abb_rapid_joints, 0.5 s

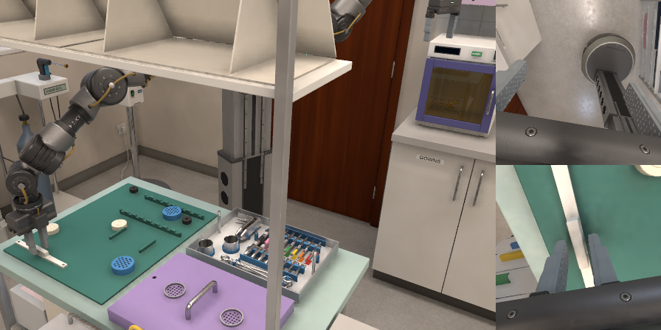R joints 43 78 -115 33 -27 44 52, 182 -864 34, -1 0 -100, -41 91 0, 24. L joints -12 140 26 114 -72 46 139, 400 411 510, 0 0 -100, 0 -100 0, 110. Torso joints 928. Base. Camera 1314 -957 760, -75 50 -43, 56 83 1
T_ROB_R: MoveAbsJ [43.4,77.6,-115.4,32.9,-26.7,44.5,51.8], vmax, fine, tool0;
T_ROB_R: g_MoveTo 23.8;
T_ROB_L: MoveAbsJ [-11.6,139.8,26.3,114.1,-71.9,46.4,139.3], vmax, fine, tool0;
T_ROB_L: g_MoveTo 110.0;
Set_torso [927.8];
Set_base [0.0,0.0,0.0];

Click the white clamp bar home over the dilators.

T_ROB_R: MoveAbsJ [40.7,76.9,-114.0,32.0,-24.4,45.0,53.4], vmax, fine, tool0;
T_ROB_R: g_MoveTo 0.0;
T_ROB_L: MoveAbsJ [-11.6,139.8,26.3,114.1,-71.9,46.3,139.3], vmax, fine, tool0;
Set_base [0.1,-0.1,0.0];
